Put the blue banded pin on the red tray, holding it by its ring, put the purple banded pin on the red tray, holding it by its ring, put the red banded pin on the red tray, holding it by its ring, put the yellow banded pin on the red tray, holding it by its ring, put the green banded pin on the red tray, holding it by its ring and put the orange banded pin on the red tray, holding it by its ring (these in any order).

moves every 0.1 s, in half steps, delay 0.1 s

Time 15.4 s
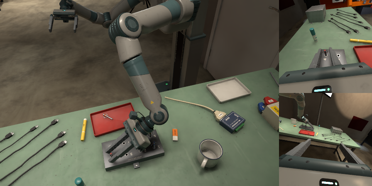C545 R377633523511522403402487486128e428666627 L459681347424555465457499590024e482584424

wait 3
L501484502e501488502
L501468502e501476504
L501440502e500456511
L501422504e499444515
L502430510497502499500
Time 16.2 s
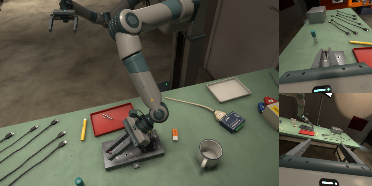C545 R377633523511522403402487486128e428666627 L459674347424555465457500590024e482578425

L501448521499502498500
L503466546500506496500
L503478576502510493500
L503492610503514490500e463468550
L504504633504516488500e458472559
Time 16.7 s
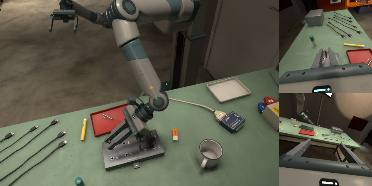C545 R377633523511522403402487486128e427666627 L459667357425558468461501592024e478570432

L502512647506518487500e456476564
L502516651508520486500e448488571
L502516647508520486500e432516586
L501516639506518487500e433522588
L502514613504514488500e449520573
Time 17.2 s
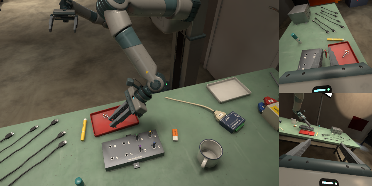C545 R377633523511522403402487486128e427666627 L460670386427566479473501596024e467569447

L501510583503510492500
L503506548
hold
L503500507
L503500503500502500500
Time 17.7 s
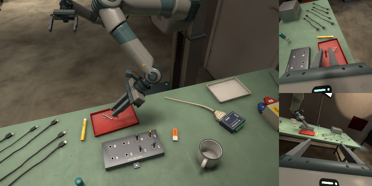C545 R377633523511522403402487486128e427666627 L460672397429568483477500597024e463569453

L503498501
hold
L500502500
L500514500e488524507
L498530501e480552510
L494550500e476574509
L486556497
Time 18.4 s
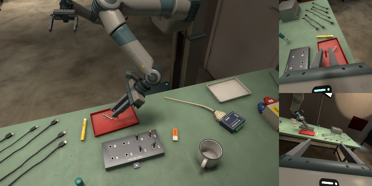C545 R377633523511522403402487486128e427666627 L459675397429568484478500597024e461575454

L474554495
L466544494500498496500
L459536492502498489500
L459532492503500480500
L463536493506500470500
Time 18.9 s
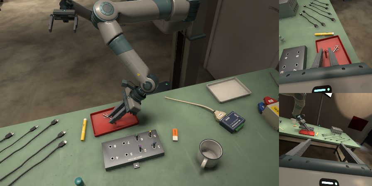C545 R377633523511522403402487486128e428666627 L453685395431571484477500597024e458583457

L469532492508500469500e481504541
L476522494505500473500e487498533
L486514497503500480511
hold
hold
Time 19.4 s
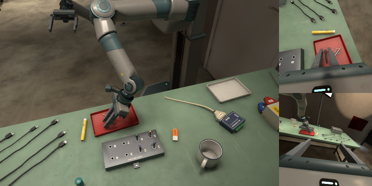C545 R377633523511522403402487486128e428666627 L447690394445583487478500598035e455583463

L502498499
hold
hold
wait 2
L504500500
hold
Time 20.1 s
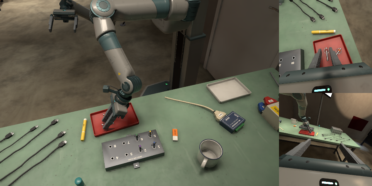C545 R377633523511522403402487486128e428666627 L447690394446583487478500597035e455583463

hold
L502500499
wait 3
L503488501
L504476499501498502500
L512456493499494503500
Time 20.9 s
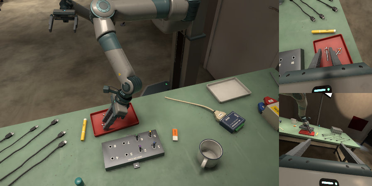C545 R377633523511522403402487486128e428666627 L447690393446583487478500597035e455583463

L528442483498488505504
L549430466495480510500e517454483
L569426450492474514500e524454467
L587432437491468516500e531460452
L598440431489464517500e534470444
